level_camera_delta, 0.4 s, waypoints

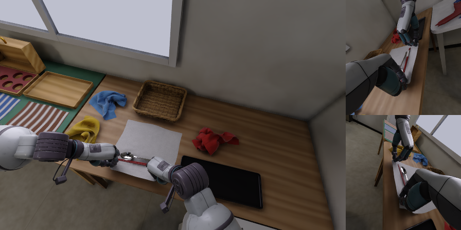R -11 729 196, 0 100 -1, -69 1 72, 0, tips 22 51 151, 29 68 154, 6 64 152. L -224 727 249, 0 100 1, -91 0 -41, 0, tips 21 -52 151, 29 -69 154, 6 -64 152. Base. Camera 777, 6 81 58, 100 -7 0

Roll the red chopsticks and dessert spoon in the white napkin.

R501484510500500500501t502517493i500486495m499498499 L503483510500500500501t502483493i500514494m500504499
